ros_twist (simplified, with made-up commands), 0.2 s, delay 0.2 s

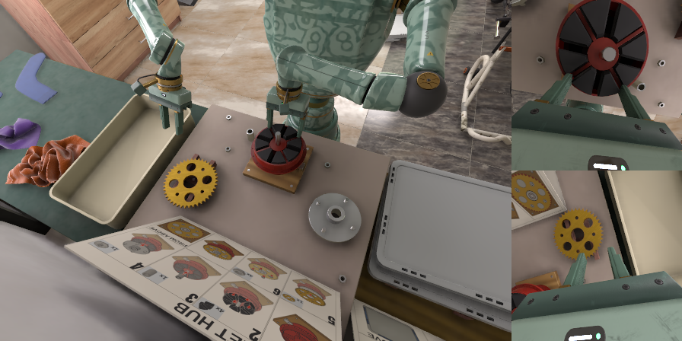R 539 -279 186, 43 -3 -90, -8 -100 0, 40. L 376 7 124, 19 0 -98, 1 -100 0, 86. Base. Camera 842 193 755, -41 -28 -87, -43 90 -9

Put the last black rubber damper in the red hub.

right_twist: {linear: {x: 0.000, y: 0.000, z: 0.000}, angular: {x: 0.00, y: 0.00, z: 0.00}}
right_gripper: {position: 0.040}
left_twist: {linear: {x: 0.000, y: 0.000, z: 0.000}, angular: {x: 0.00, y: 0.00, z: 0.00}}
left_gripper: {position: 0.102}
cmd_vel: {linear: {x: 0.000, y: 0.000}, angular: {z: 0.00}}
